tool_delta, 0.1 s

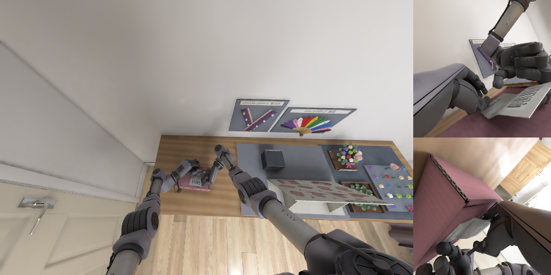R -56 842 185, -98 7 -17, 18 40 -90, 16, tips 15 25 124, 22 69 126, 5 43 74, -11 40 66, -27 38 59. L -60 861 269, 65 68 33, -40 68 -61, 7, tips 20 -38 122, 22 -60 125, 5 -60 125, -11 -40 66, -27 -38 60. Base. Camera 1722, 0 87 49, 100 0 0

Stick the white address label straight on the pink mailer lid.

R501498500500500500501t500500499i500500500m500500500r500500500l500500499 L497506504502494496536t476536500i500500500m500500500r500500500l500500500 B500500500
